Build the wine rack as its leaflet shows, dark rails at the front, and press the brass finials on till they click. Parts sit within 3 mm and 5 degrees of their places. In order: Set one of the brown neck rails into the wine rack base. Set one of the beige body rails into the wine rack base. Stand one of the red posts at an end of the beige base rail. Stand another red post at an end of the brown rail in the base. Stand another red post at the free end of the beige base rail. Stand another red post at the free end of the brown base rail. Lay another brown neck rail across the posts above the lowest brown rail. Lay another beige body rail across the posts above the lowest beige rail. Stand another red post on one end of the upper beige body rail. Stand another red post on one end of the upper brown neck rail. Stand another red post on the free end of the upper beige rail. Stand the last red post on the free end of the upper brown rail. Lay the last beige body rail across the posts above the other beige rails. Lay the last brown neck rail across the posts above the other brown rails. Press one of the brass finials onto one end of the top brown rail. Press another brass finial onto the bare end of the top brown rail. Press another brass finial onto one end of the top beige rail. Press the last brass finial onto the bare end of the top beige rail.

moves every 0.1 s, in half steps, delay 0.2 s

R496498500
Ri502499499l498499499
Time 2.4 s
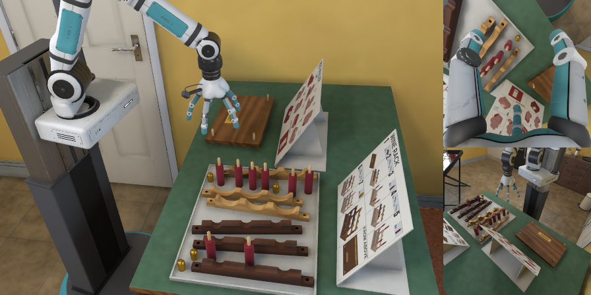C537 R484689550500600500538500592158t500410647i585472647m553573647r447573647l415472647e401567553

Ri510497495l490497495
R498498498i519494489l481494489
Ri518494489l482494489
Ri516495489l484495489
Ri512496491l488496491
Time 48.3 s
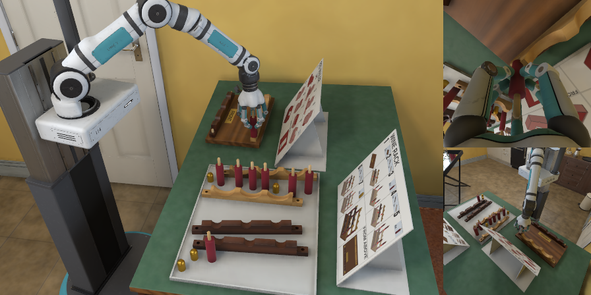C537 R519733602505599490592492463031t500477646i521493646m513519646r486519646l478493646e441605581

R498480500
R498462500
R496438496
R493418491m500499500
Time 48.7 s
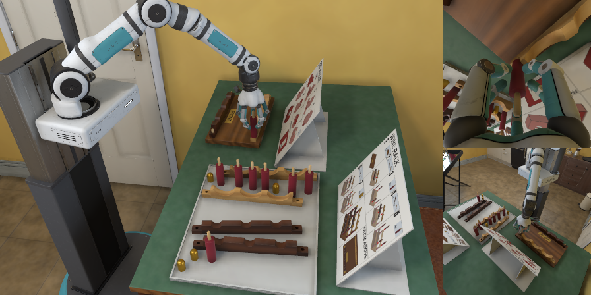C537 R519731602505599490592492463041t500472647i528491647m517524646r483523647l472491647e441605580

R483412474502498500500
R473420455
R461444433502498502500
R453470418502496502500
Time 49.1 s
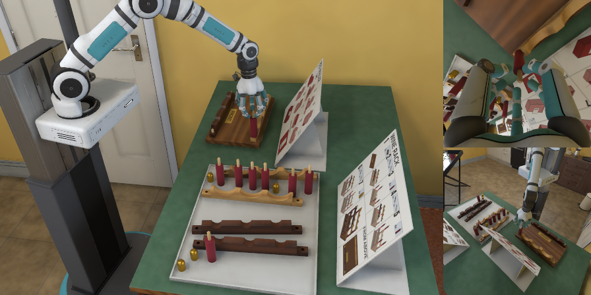C537 R517716599505599491593492463041t500472647i528491647m517523646r483523647l472491647e435595577

R450488412504496502500
R450496410504496504500
R450502410504496504500
R448502409504494502500
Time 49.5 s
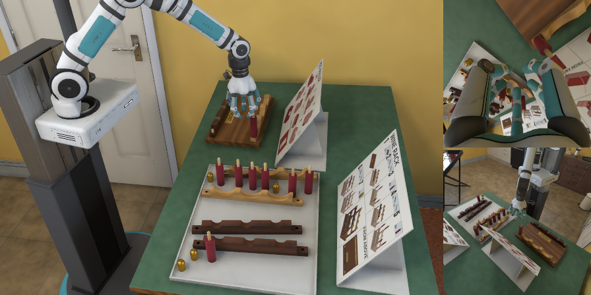C537 R508708583504600493594493465041t500472647i528491647m517523646r483523647l472491647e426584568

R448502409504494502500
R448502409504496502500
R448504409504496502500
R450510412504496502500
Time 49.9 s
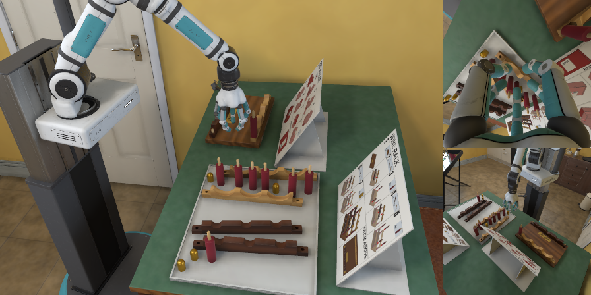C537 R498709564502600497595497469041t500472647i528491647m517523646r483523647l472491647e421578559

R455526422
R463538435502498502500
R476542461
R490536483
